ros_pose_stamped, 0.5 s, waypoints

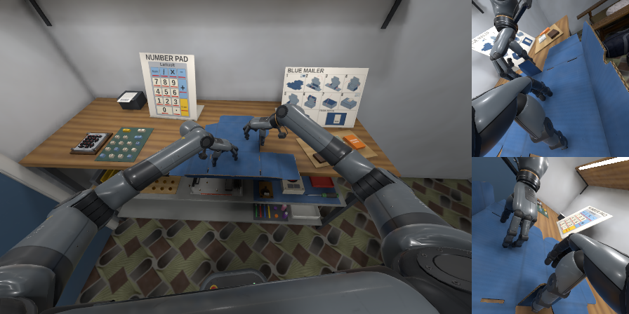R 674 -138 923, 13 22 -97, 46 85 26, 61, tips 17 -13 122, 25 63 125, 6 67 125, -13 40 67. L 586 -4 877, 0 -2 -100, -34 94 -2, 86, tips 17 6 123, 28 -96 125, 6 -97 123, -13 -40 65. Base. Head -6 49. Camera 123 -8 1434, 65 -6 -76, -10 -100 0
right_pose: {position: {x: 0.6741, y: -0.1377, z: 0.9234}, orientation: {x: 0.243, y: 0.961, z: 0.126, w: 0.038}}
right_gripper: {position: 0.0611}
right_thumb: {thumb_x: 0.0165, thumb_y: -0.0127, thumb_z: 0.1218}
right_index: {index_x: 0.0249, index_y: 0.0627, index_z: 0.1248}
right_middle: {middle_x: 0.0056, middle_y: 0.0671, middle_z: 0.1246}
right_ring: {ring_x: -0.0131, ring_y: 0.0402, ring_z: 0.0669}
left_pose: {position: {x: 0.5864, y: -0.0044, z: 0.8771}, orientation: {x: 0.174, y: -0.985, z: 0.009, w: 0.003}}
left_gripper: {position: 0.0858}
left_thumb: {thumb_x: 0.0167, thumb_y: 0.0062, thumb_z: 0.1230}
left_index: {index_x: 0.0280, index_y: -0.0957, index_z: 0.1250}
left_middle: {middle_x: 0.0056, middle_y: -0.0965, middle_z: 0.1234}
left_ring: {ring_x: -0.0131, ring_y: -0.0402, ring_z: 0.0655}
base: {forward: 0.0000, left: 0.0000, turn_left: 0.000}
head: {pan: -0.100, tilt: 0.862}

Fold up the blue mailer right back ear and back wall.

right_pose: {position: {x: 0.6775, y: -0.1710, z: 0.9201}, orientation: {x: 0.159, y: 0.986, z: 0.037, w: 0.012}}
right_gripper: {position: 0.0515}
right_thumb: {thumb_x: 0.0166, thumb_y: -0.0121, thumb_z: 0.1218}
right_index: {index_x: 0.0235, index_y: 0.0521, index_z: 0.1249}
right_middle: {middle_x: 0.0056, middle_y: 0.0574, middle_z: 0.1247}
right_ring: {ring_x: -0.0131, ring_y: 0.0402, ring_z: 0.0670}
left_pose: {position: {x: 0.5844, y: -0.0014, z: 0.8601}, orientation: {x: 0.172, y: -0.985, z: 0.007, w: 0.012}}
left_gripper: {position: 0.0821}
left_thumb: {thumb_x: 0.0166, thumb_y: 0.0024, thumb_z: 0.1238}
left_index: {index_x: 0.0279, index_y: -0.0956, index_z: 0.1243}
left_middle: {middle_x: 0.0056, middle_y: -0.0966, middle_z: 0.1250}
left_ring: {ring_x: -0.0132, ring_y: -0.0399, ring_z: 0.0648}
head: {pan: -0.102, tilt: 0.862}
